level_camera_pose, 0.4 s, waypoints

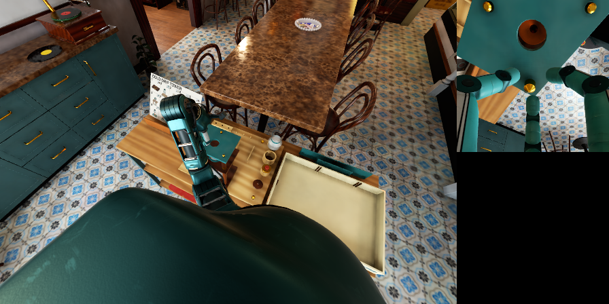R -109 546 399, 0 100 3, -40 3 -92, 37, tips 0 -27 152, 23 14 152, -23 13 152. Base. Head 38 59. Camera 934, 0 85 52, 100 0 0
R473636350500600503460503408037t500500500i500500500m500500500 B500500500 E500500

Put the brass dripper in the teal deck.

R510639347501600504442504418038
